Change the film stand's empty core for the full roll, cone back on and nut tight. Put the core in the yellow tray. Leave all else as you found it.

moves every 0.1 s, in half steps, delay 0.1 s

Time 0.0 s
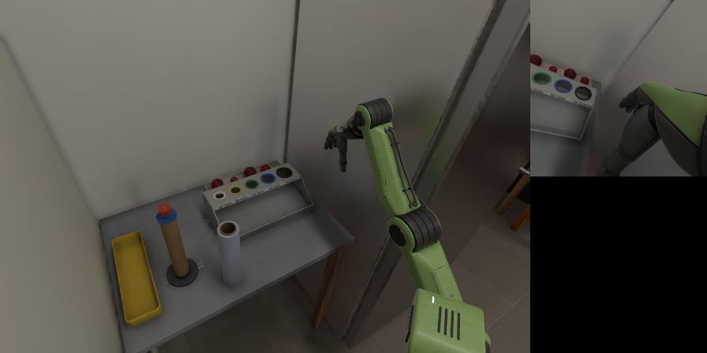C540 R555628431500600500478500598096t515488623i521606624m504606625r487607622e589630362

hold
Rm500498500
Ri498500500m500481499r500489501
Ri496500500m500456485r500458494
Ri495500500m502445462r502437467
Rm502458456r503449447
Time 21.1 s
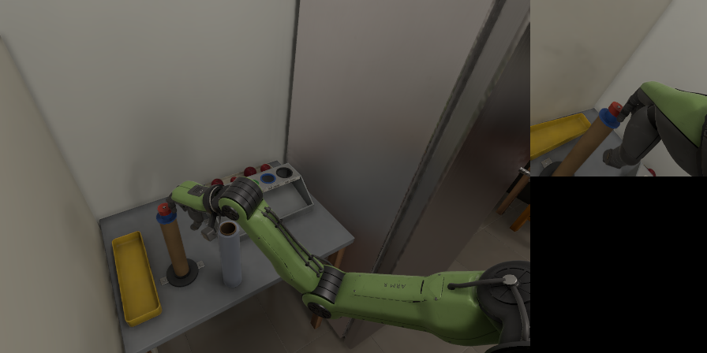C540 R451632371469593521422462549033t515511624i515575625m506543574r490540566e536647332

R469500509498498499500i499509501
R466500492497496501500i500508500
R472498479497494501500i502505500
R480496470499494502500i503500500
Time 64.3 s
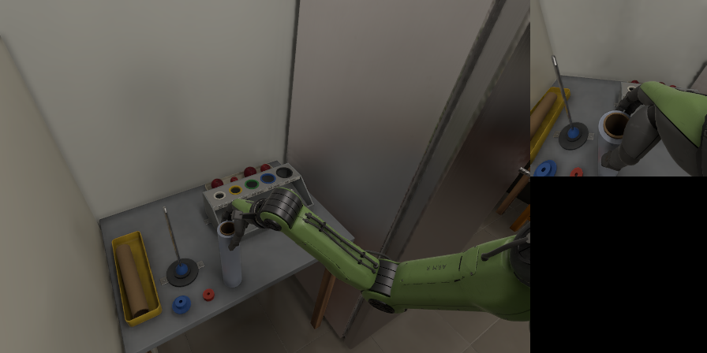C540 R479646369459591489475500597067t515506625i524588625m506588625r490540566e567641331

hold
Rt500504500i500495500m500495500
hold
Ri500495500m500495500
R500500500t500504500i500495500m500495500
Ri500495500m500495500
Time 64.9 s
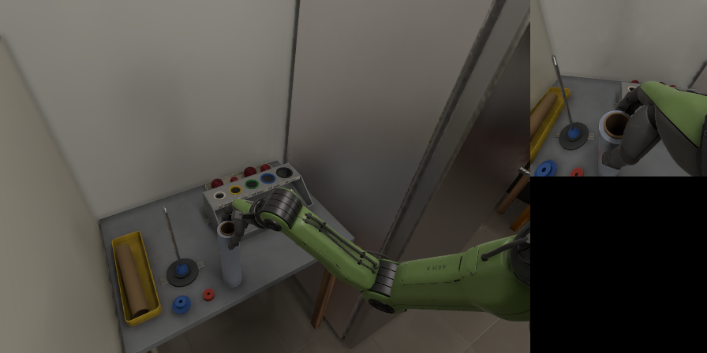C540 R479646369459591489475500597058t515509625i523583625m506583625r490540566e567641331

Rt500504500i500495500m500495500
Rt500504500i500495500m500495500
Rt500500499i500499500m500499500
Rt501511499i500496500m500496499r500500499
Rt501522496i499491498m500491497r500500497
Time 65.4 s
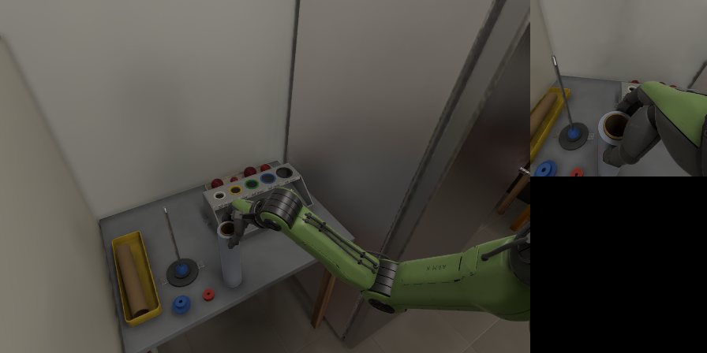C540 R479646369459591489475500597052t515511625i524578626m506578626r490540566e567641332

Rt502530494i499486497m500487496
Rt502527494m500486496r500500497
R501492498t502529494i499484497m500484496r500500497
R501478498
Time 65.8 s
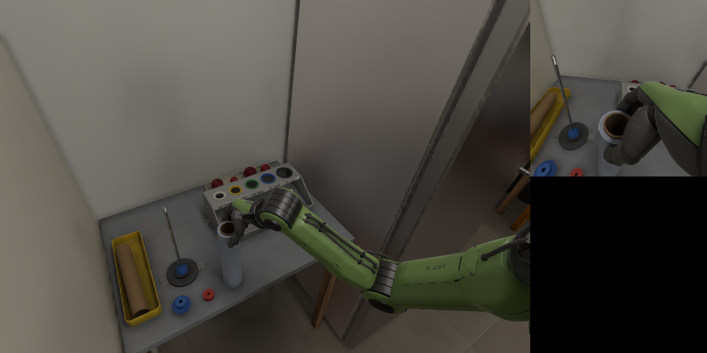C540 R479646369459591489475500597048t515514624i524578625m506578625r490540563e567641332

R498456499502502501500r500500497
R498438499500504500500r500501497
R496418498
R489404499
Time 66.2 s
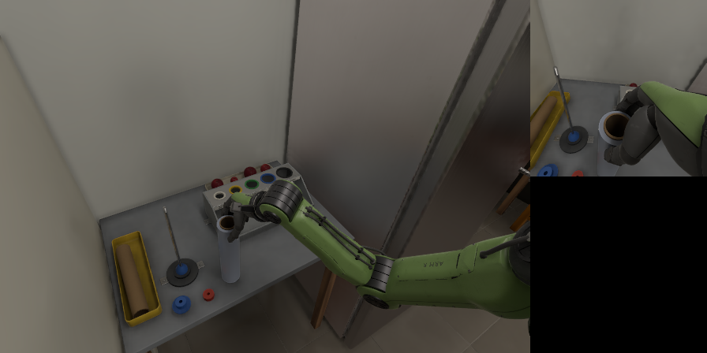C540 R479639370459591490477500597048t514514624i524577625m507577625r490540559e563638333

R479398503t504530494m499485496r500501498
R467398503500496500500
R458400503500492500500
R455402504502490501500t504530493r500501499
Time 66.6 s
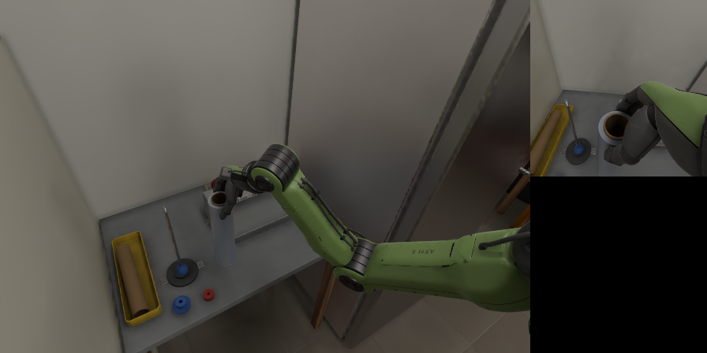C540 R473615370460591489475500597048t514514624i524577625m506577625r490542556e545625339

R454402506501490503500
R454402506499490502500
R453404505500490500500
R453404505500488500500
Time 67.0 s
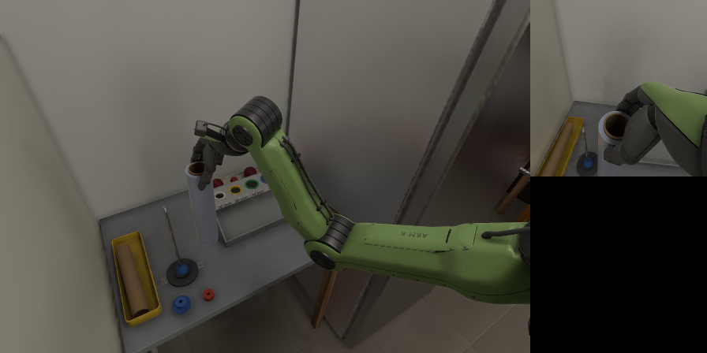C540 R463595372460591486468500595048t515514624i524577625m506577625r490543556e530608340

R451404504501488503500
R448404505501488503500
R445418506501488503500
R440438508501488503500
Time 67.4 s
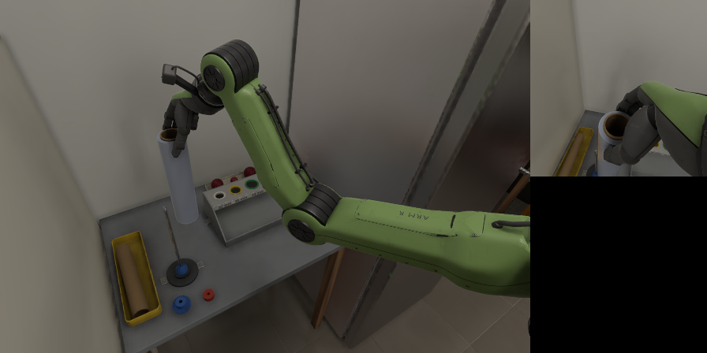C540 R451575373462591483459500591048t515514624i524577625m506577625r490543556e520588340

R445464506500490500500
R457484505500494500500
R474494503501498503500
hold
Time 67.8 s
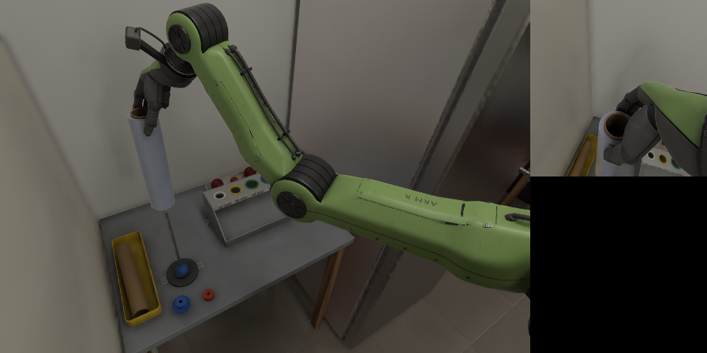C540 R441569374464591480454501589048t515514624i524577625m506577625r490543556e517578339

R500496500
hold
hold
hold
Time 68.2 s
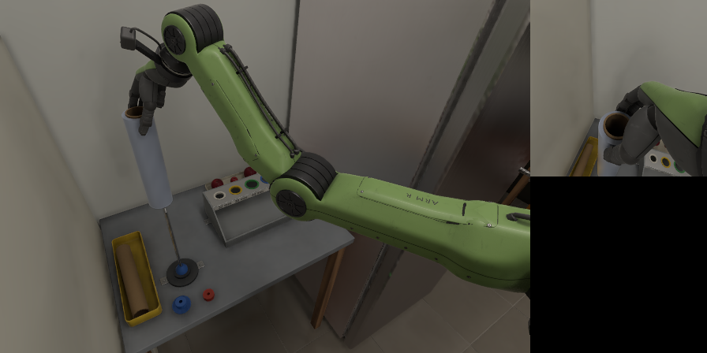C540 R440569375462591480454500589048t515514624i524577625m506577625r490543556e516578339

hold
R504494497
hold
R504496497
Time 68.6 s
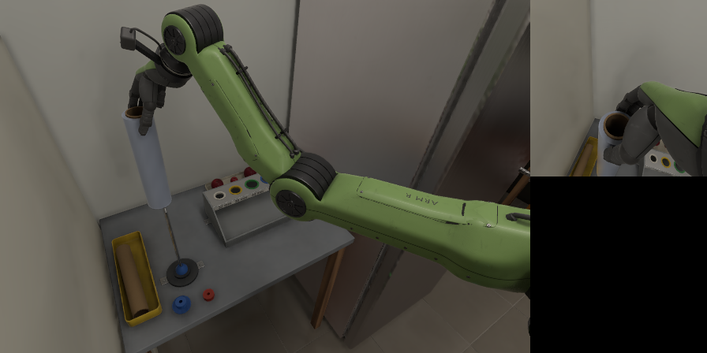C540 R440569375462591480454500589048t515514624i524577625m506577625r490543556e516578339

hold
hold
R501510498
R501528498501500498500
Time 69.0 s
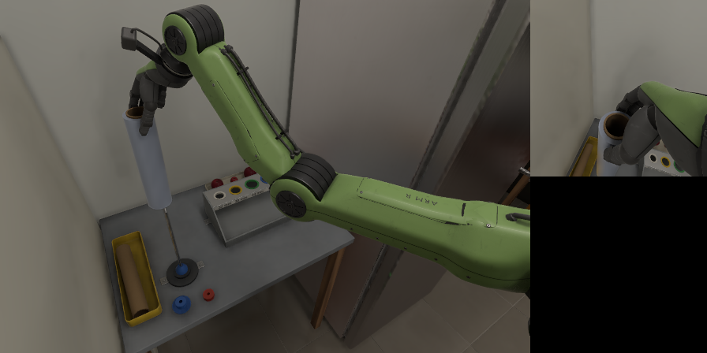C540 R440569375462591480454500589048t515514624i524577625m506577625r490543556e517579339

R500552500
R500570500501502498500
R501584498499502497500
R501588498
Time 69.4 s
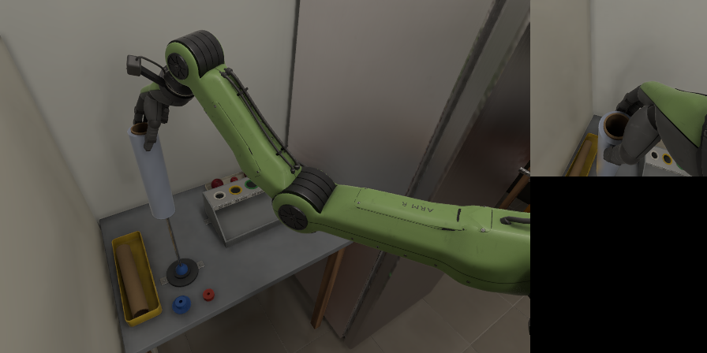C540 R440583375464591481454500589048t515514624i524577625m506577625r490543556e519590338

R501590498
R501590498500502500500
R501592498
R501590498
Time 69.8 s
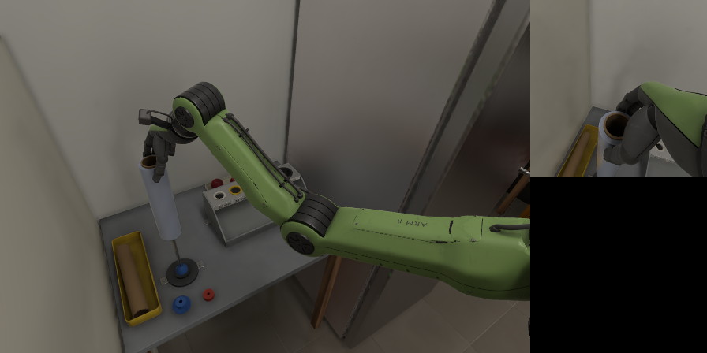C540 R440604375464591481455501590048t515514624i524577625m506577625r490543556e524604336

R503590499
R503590499
R501584498
R501574498
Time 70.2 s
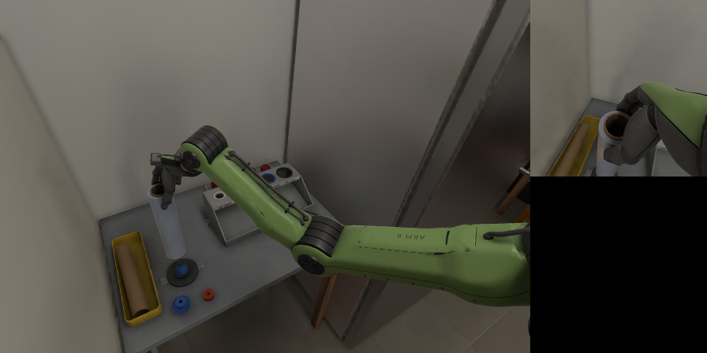C540 R440624375464592481456501590048t515514624i524577625m506577625r490543556e529614333

R501554498
R501538498
R503528499
R503526499
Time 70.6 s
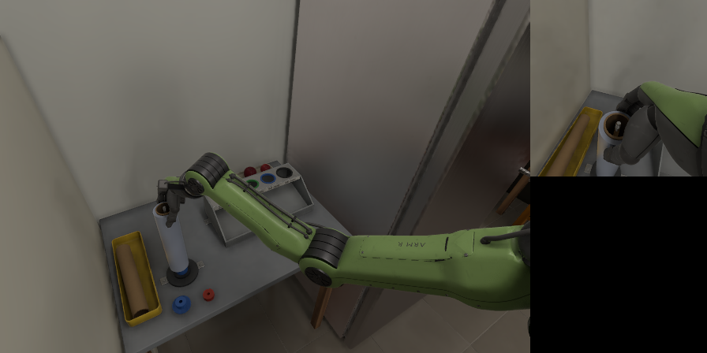C540 R440635375464591481456501590048t515514624i524577625m506577625r490543556e532618332

R503524499
R501520498
R501510498
Rt504530493i497484497
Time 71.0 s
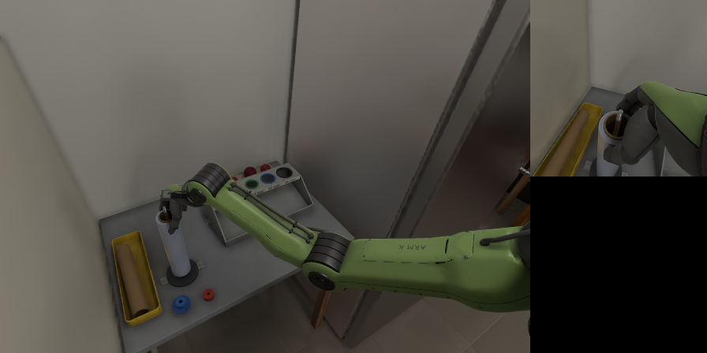C540 R440642375464591481455501590048t515514624i524577625m506577625r490543556e533620332

hold
hold
R501500498t503523496i499488498m500489497
Rt501508499i500496499m500496499
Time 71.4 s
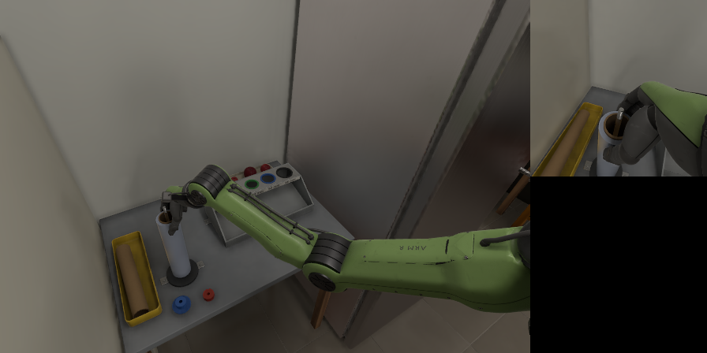C540 R440642375464591481455501590048t516514624i523577625m506577625r490543556e533620332

Rt499499500i500501500m500501500
Rt499498500i500502500m500502500
Rt499497500i500503500m500503500
Rt500497500i500504500m500504500
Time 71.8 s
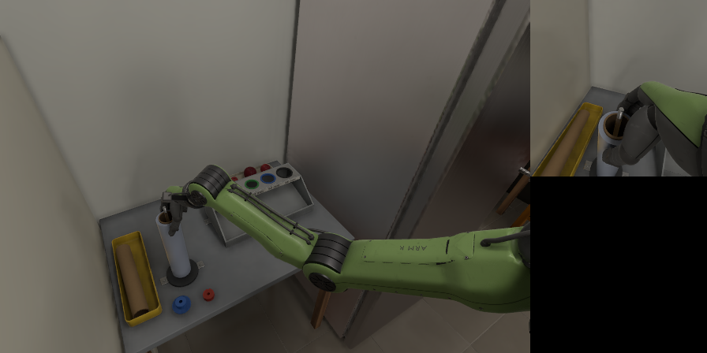C540 R440642375464591481455501590053t515511625i523580625m506579625r490543556e533620332

R500500500t500492500i500510500m500509500r500498504
Rt500494500i501507500r500497506
Rt500497500m501505500r500497507
Rr500499506
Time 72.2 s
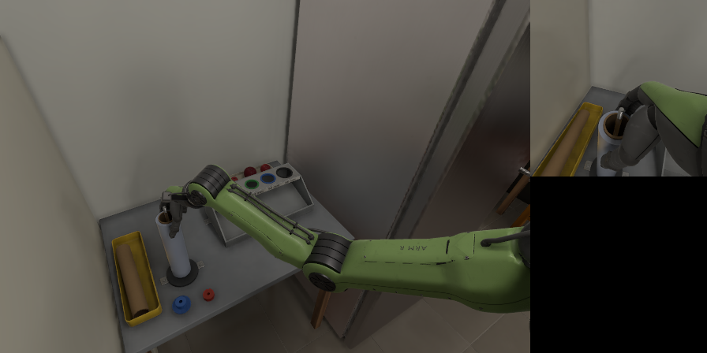C540 R440642375464591481455501590068t515505625i524588625m506588625r490540561e533620332

R500498500
R501486498r500501503
R501470498
R503450499501502503500
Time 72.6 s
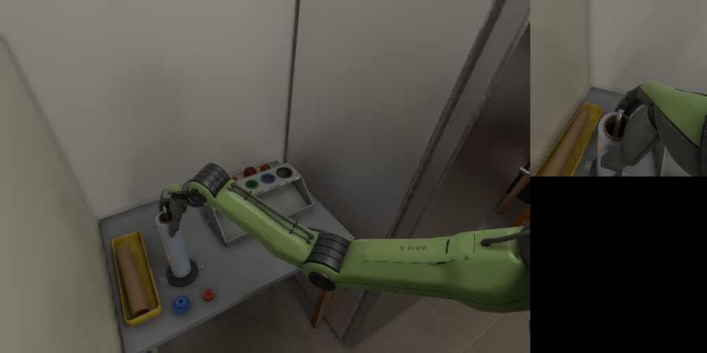C540 R440639375464591481456501590068t515505625i524588625m506588625r490540566e533619332

R504434500500504504500
R510430503
R513434505500504500500
R511450505500504500500
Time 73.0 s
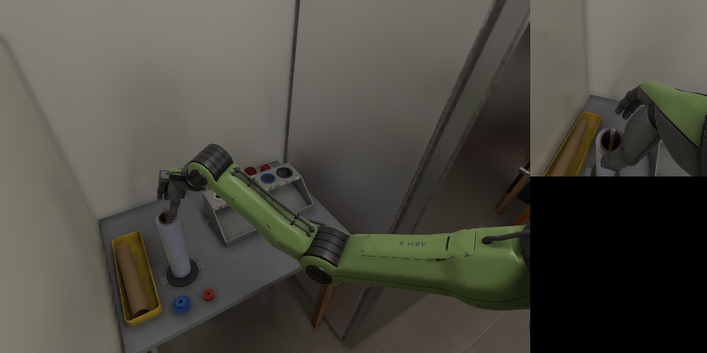C540 R442625375462591483458500591068t515505625i524588625m506588625r490540566e531616334

R507468504
R504484502
hold
hold
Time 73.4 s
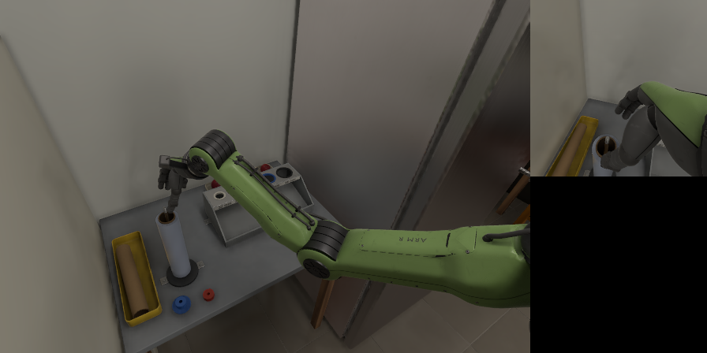C540 R443620376462591483459500591068t515505625i524588625m506588625r490540566e530615335

hold
hold
hold
R500502500
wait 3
Ri500501501
Rt500496500i498506501m499488496
Rt500490500i495512500m498466480
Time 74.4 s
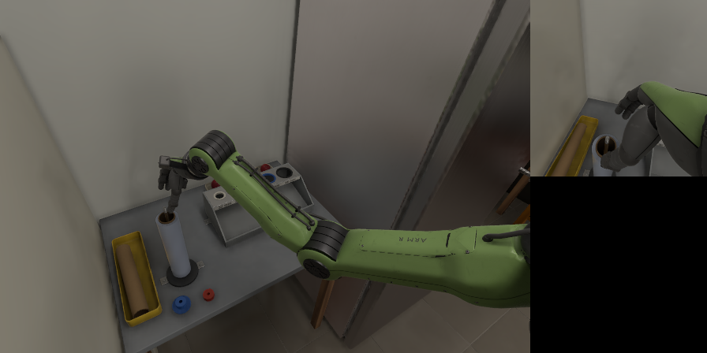C540 R443621376462591483459500591068t515505625i524589626m506587625r490540566e531615335

Rt500485499i493514498m499460462
Rt500487498i494511497m501471459
Ri496506498
hold
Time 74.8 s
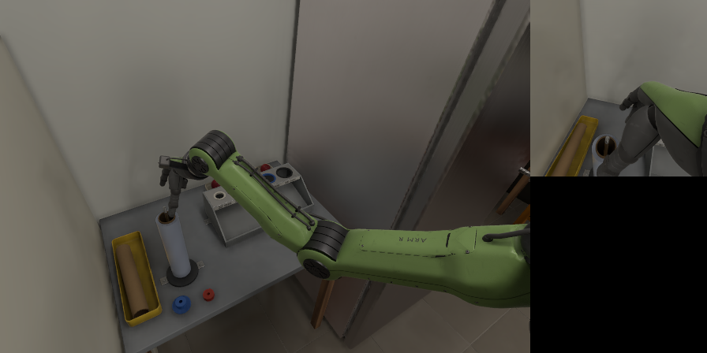C540 R443621376462591483459500591070t515490623i517604624m506545584r490540566e531615335

Rm500499494
Rm500500495
hold
hold
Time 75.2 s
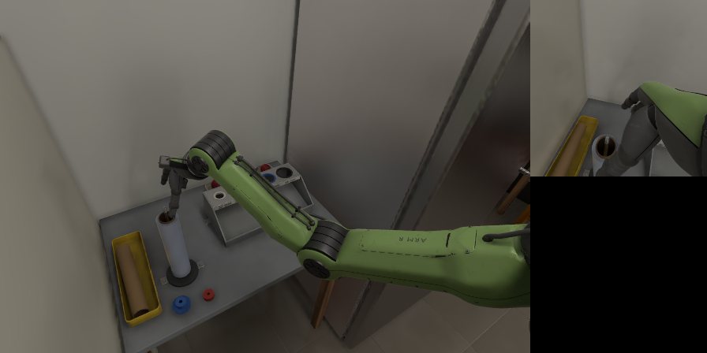C540 R443621376462591483459500591071t515488623i515606623m506544575r490540566e531615335

R512508499500502500500t500512502i500487502
R528520498500506500500t500518502i500481502
R547534497500508500500i500483501
R563544496500510500500t500512500i500487500
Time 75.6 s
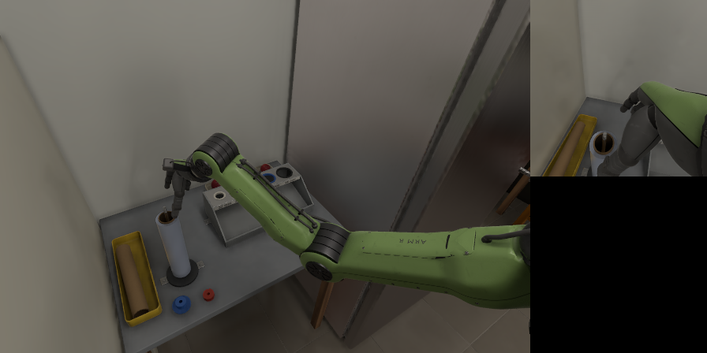C540 R446623376461591484461500592056t515498624i515594625m506544574r490540566e533617335

R577554494500512500500t500511500i500494500
R584560493500514500500t500506500i500494500
R584564493500514500500t500504500i500495500
R581564491498512499500t500503500
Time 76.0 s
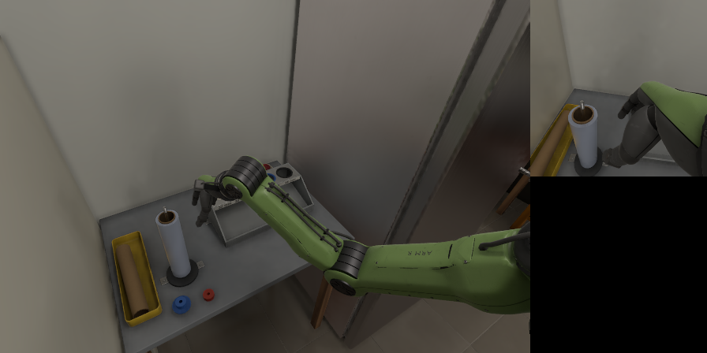C540 R462634375459591487469500595036t515512625i515582625m506544574r490540566e548631334

R569574483498508499500
R550580476498500499500i500496500
R513584466500488500500t501510499i501489499m500500498r500500498
R475582456500478500500t500501500i500501500m501500500r499500500
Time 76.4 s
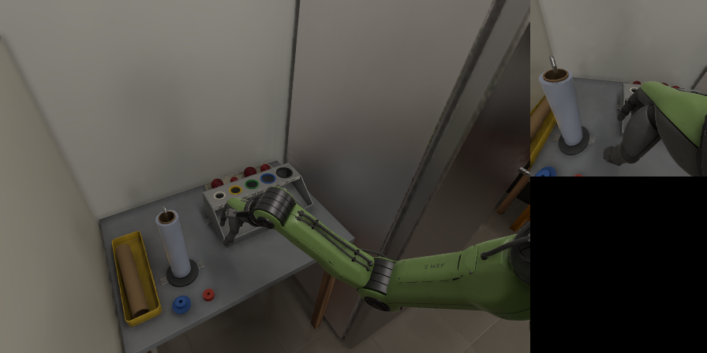C540 R477652371459591489473500596030t515515625i515576625m506544574r490540566e568642329

R448576451500474500500m500500501r500500501
R432566452500474500500m500500501r500500501
R428562452500476500500
R428560452500478500500
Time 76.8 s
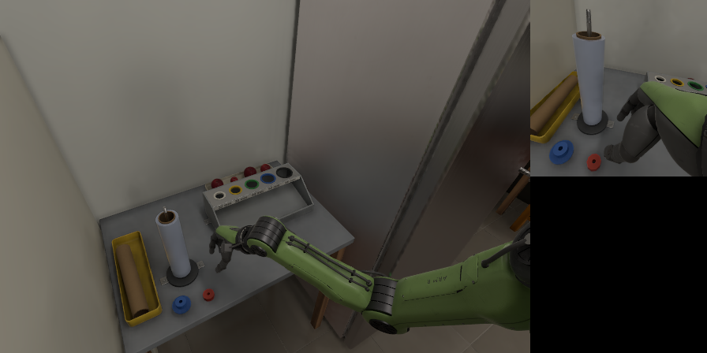C540 R466668360462591481456500590030t515516625i515578625m506544574r490540566e561643319

R435552456500480500500
R445546463500484500500
R460534473500488500500
R473522482
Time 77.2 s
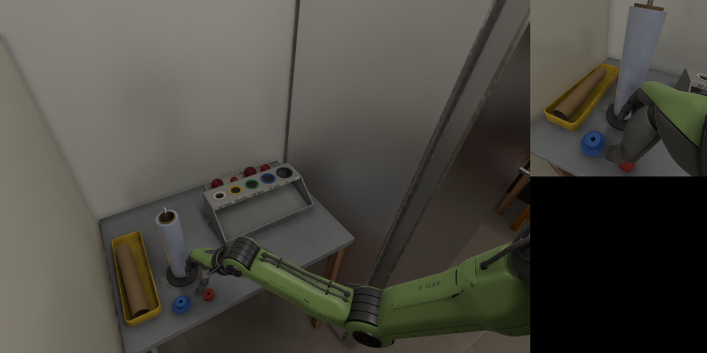C540 R453680351466591476444500583030t515516625i515578625m506544574r490540566e552641315

R488510492499496502500
R496502498
R500500500500500500500
hold
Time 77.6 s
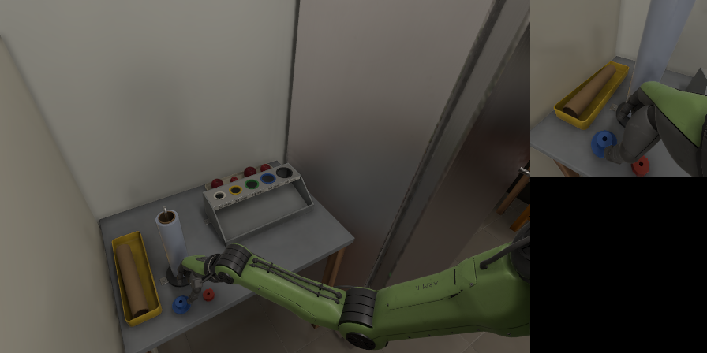C540 R450682350466591475442500581030t515516625i515578625m506544574r490540566e550640314

R500502500
R497510496
R492520494500498500500t500504500i500496500
R488530492500496500500t500506499
R487536491500496500500t501515497i501487498m500500498r500500498
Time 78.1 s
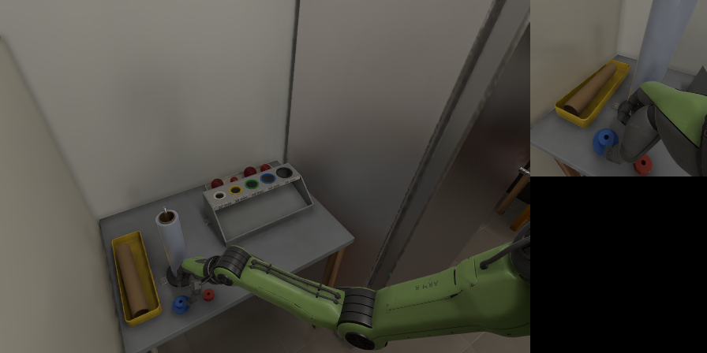C540 R449684349466591475441500581029t515516625i515578625m506544574r490540566e549640314

R487532491t500504500i500497500m500499500r500500499
R490522493500498500500t499497501i499501501m500500501r500500501
R497512496t499493501i499505501m500500501r500500501
hold
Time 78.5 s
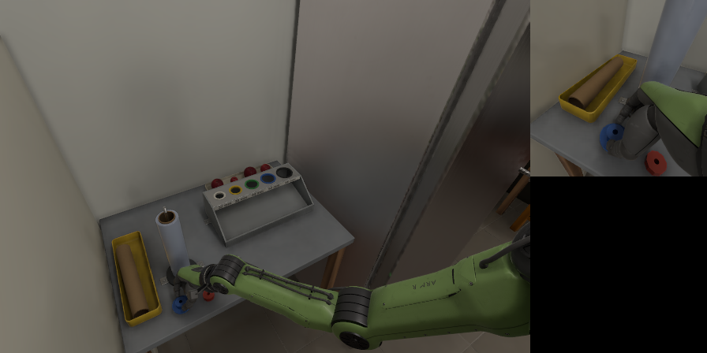C540 R446691347467591474439500579021t515522624i515573626m506543574r490540566e546638314

hold
hold
Rt500505500i500496500
Ri500495500
Rt500505500i500495500
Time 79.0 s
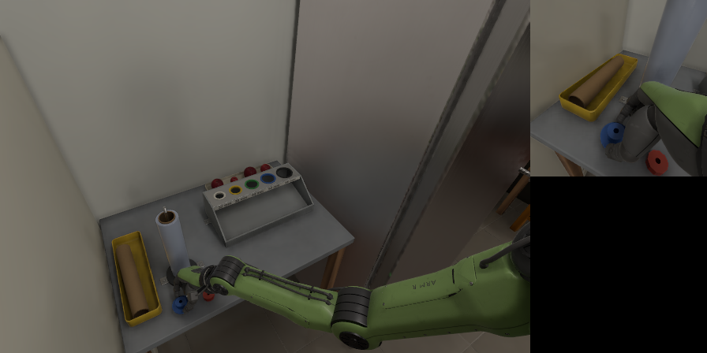C540 R447691347467591474439500579021t515522624i515572625m506543574r490540566e546638314

Rt500504500i500495500
Rt500503500i500495500
Rt500503500i500495500
Rt500504500i500499500
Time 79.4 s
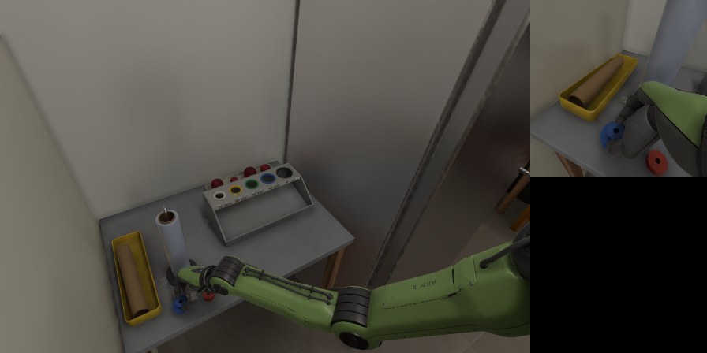C540 R447691347467591474439500579014t515526624i515567626m506543574r490540566e546638314

Rt500502500i500496499
Rt501506499i501492498m500500498r500500498
Rt501510497i502487496m500500497r500500497
R500498500m500500497r500500497
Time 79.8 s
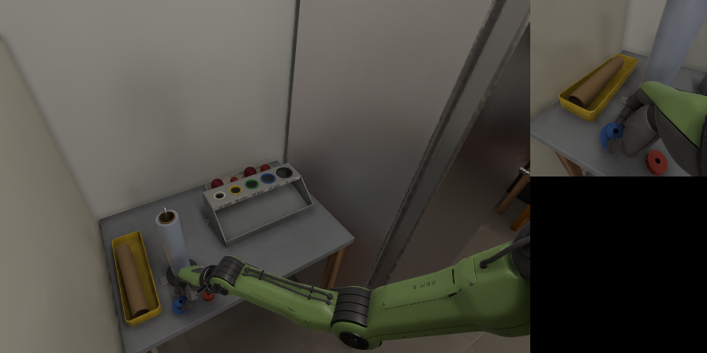C540 R447691347467591474439500579012t515527624i515566625m506543573r490540565e546638314

R500484500t501512497i501488497m500500497r500500497
R498466499m500500497r500500497
R498444499m500500497r500500497
R500424500m500500497r500500497
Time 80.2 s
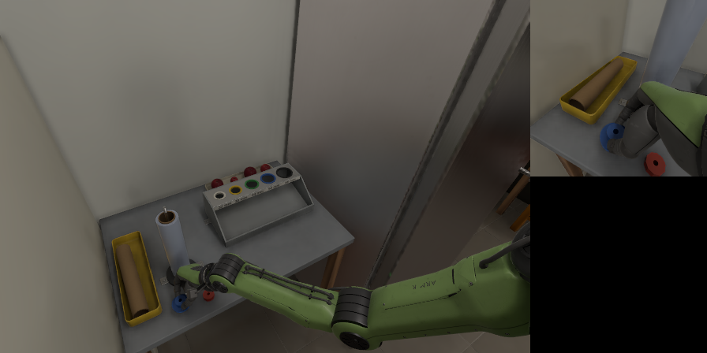C540 R446686347467591474439500580012t515527624i515565625m506544569r490540561e547639313

R500406500
R500398500m500500497r500501497
R498392499
R499392497m500500497
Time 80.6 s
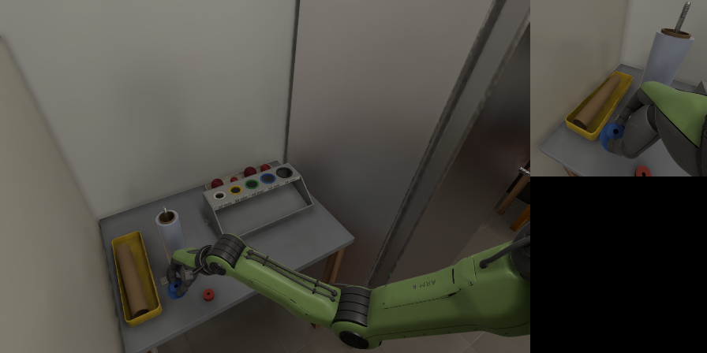C540 R447665347467591474440500580012t515527624i515565625m507544566r490541558e545637314

R499392497m500501498r500501499
R498394499500500500500
R498392499
R499394502
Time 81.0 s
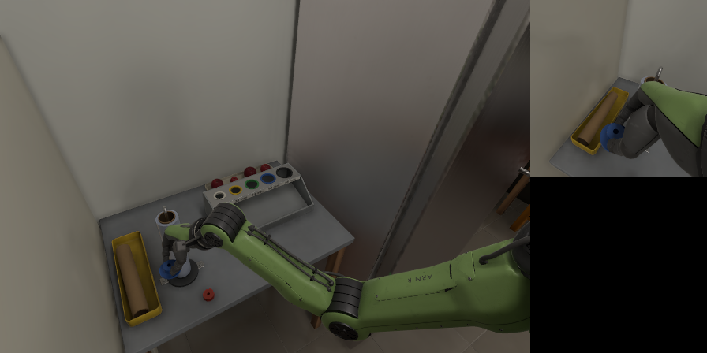C540 R446645347466591475440500580012t515527624i515565625m507544564r490542556e540634316

R497396510500502500500
R494398521500506500500
R488416546500512500500
R485440571500516500500
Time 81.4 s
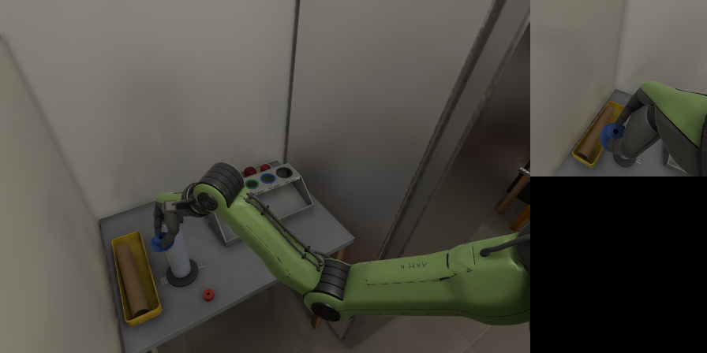C540 R446619351465591476442500582012t515527624i515565625m507545563r490542556e530621324

R480466588500518500500
R480490588500518500500
R484504572500514500500
R489510553500510500500
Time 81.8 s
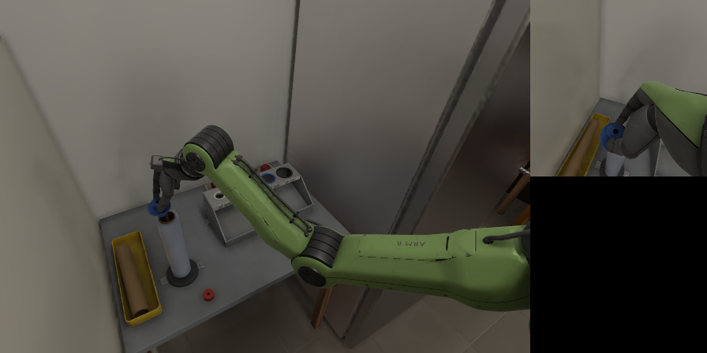C540 R441613369463591480454500589012t515527624i515565625m507545563r490542556e527611333

R496518530
R500522513502502501500
R501516503
R500504500
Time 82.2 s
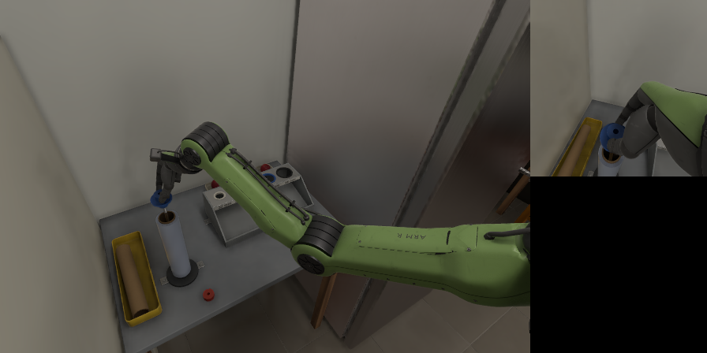C540 R440617375462591482457500590012t515527624i515565625m507545563r490542556e528611334

hold
hold
R500504500
R499508502
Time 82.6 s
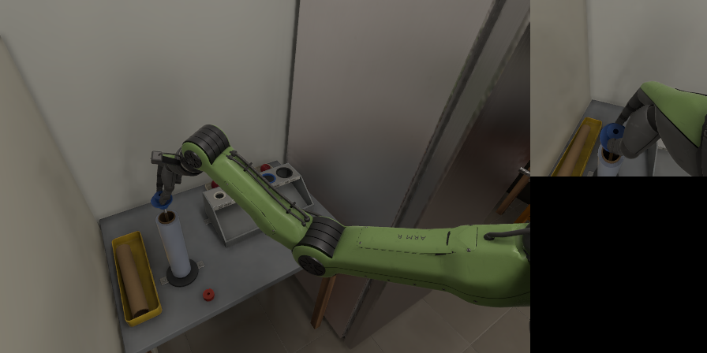C540 R440618375462591482457500590012t515527624i515565625m507545563r490542556e528612334

R499512502
R500510500
R501506498
hold
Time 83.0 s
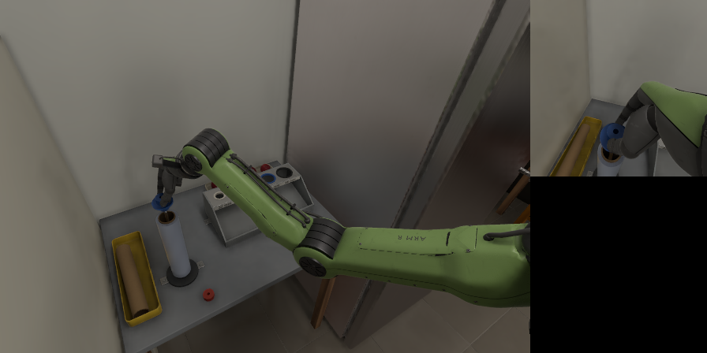C540 R440620375462591482457500590012t515527624i515565625m507545563r490542556e528613334

hold
hold
R500508500
R500520500
R500526500
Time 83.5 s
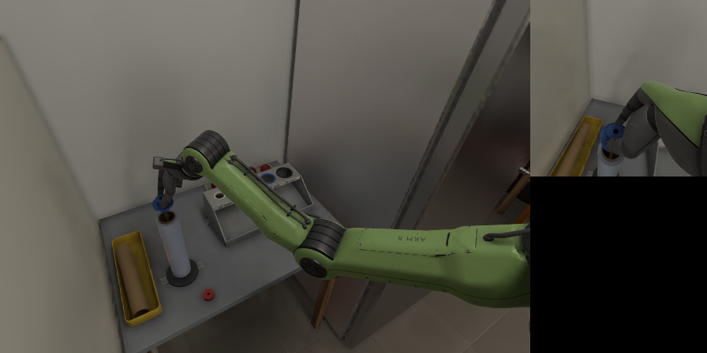C540 R440621375462591482457500590012t515527624i515565625m507545563r490542556e529613334

R500526500
R501526498
R501526498
R500524500
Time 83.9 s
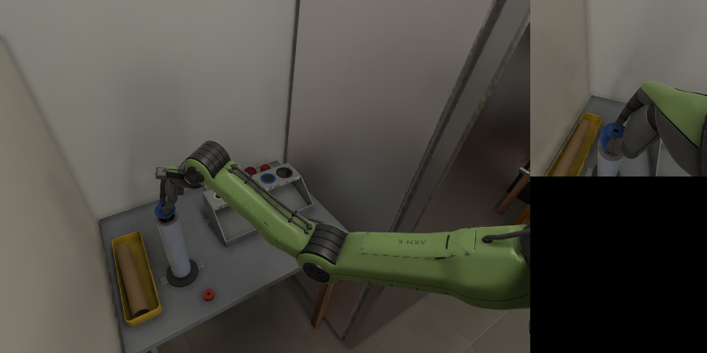C540 R440628375462591482457500590012t515527624i515565625m507545563r490542556e531616333

R500524500
R500520500
R500514500
hold
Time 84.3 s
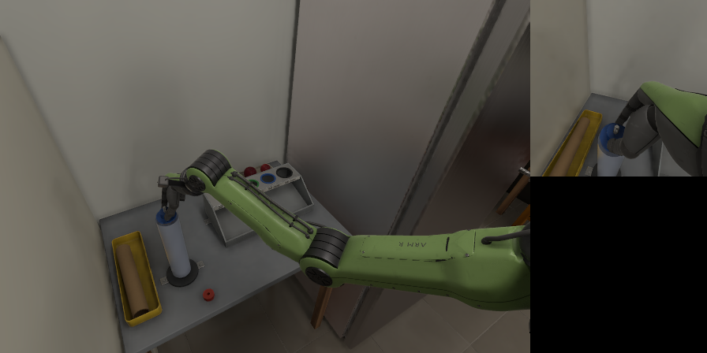C540 R440632375462591482457500590012t515527624i515565625m507545563r490542556e532618333

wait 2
Rt500509498i501492498m500500499r500501500
Rt500503499i500497499m500500499
Rt500499500i500501500m500500501r500499500
Rt500498500i500502500m500500501r500499500
Rt500497500i500503500
Rt500496500i500504500
